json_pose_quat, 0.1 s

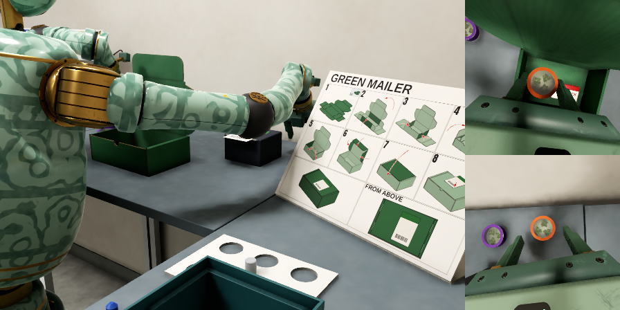R 753 -334 52, 52 9 -85, 18 -98 0, 80. L 437 56 122, 40 -1 -92, -4 -100 -1, 55. Base. Camera -390 -905 392, 77 56 -30, 59 -81 -1
{"right": {"position": [0.753, -0.334, 0.052], "rotation": [0.024, -0.957, -0.085, -0.276], "gripper": 0.080}, "left": {"position": [0.437, 0.056, 0.122], "rotation": [0.002, -0.978, 0.021, -0.205], "gripper": 0.055}, "base": [0.000, 0.000, 0.000]}

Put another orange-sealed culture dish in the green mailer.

{"left": {"position": [0.442, 0.055, 0.115], "rotation": [0.001, -0.979, 0.021, -0.205], "gripper": 0.053}}
